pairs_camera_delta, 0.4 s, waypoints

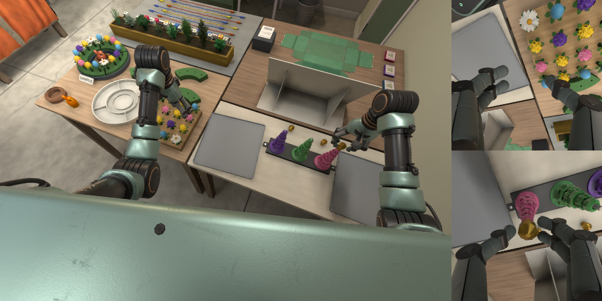R 437 -19 704, 0 43 90, -82 -51 25, 29, tips 0 -24 146, 12 22 147, -12 23 147. L -177 -160 729, 8 36 93, -74 -60 30, 50, tips 0 34 146, 12 -33 147, -12 -33 147. Base. Camera 815, 0 -44 -90

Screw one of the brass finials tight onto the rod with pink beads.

R: position x=+0 y=-2 z=+1 rotation rx=-0.2 ry=-23.5 rz=-48.1 grip=+1 thumb thumb_x=+0 thumb_y=+0 thumb_z=+0 index index_x=+0 index_y=-1 index_z=+0 middle middle_x=+0 middle_y=+0 middle_z=+0 | L: grip=+1 thumb thumb_x=+0 thumb_y=+0 thumb_z=+0 index index_x=+0 index_y=+0 index_z=+0 middle middle_x=+0 middle_y=+0 middle_z=+0
